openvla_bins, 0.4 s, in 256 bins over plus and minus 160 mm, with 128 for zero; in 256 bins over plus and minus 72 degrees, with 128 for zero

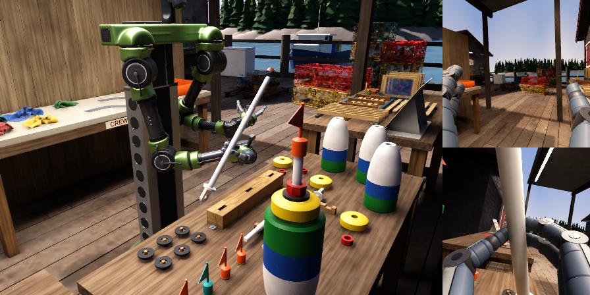R 33 10 1210, -51 -15 -85, -73 -46 52, 14, tips 0 -15 144, 12 16 146, -12 16 146. L 165 -229 1858, 20 -67 72, 98 16 -13, 126, tips 0 75 145, 12 -74 147, -12 -74 147. Base. Camera 726, -1 -94 -34

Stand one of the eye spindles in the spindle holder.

99 139 130 152 141 88 0 128 128 128 128 128 128 128 128 128 128 128 128 128 128 128 255 128 128 128 128 128 128 128 128 128 128 128 128
